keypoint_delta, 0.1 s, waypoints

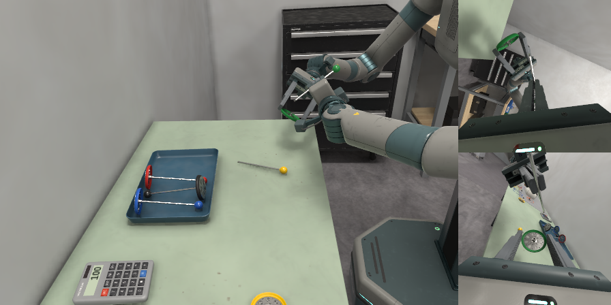R 159 489 1018, -48 24 -84, -81 -50 32, 67. L 223 392 985, 1 3 100, -52 -86 3, 4. Camera 609, -4 52 85, 100 7 0

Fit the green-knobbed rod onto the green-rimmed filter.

R500500500493495504509505497 L495516531507477497513459499
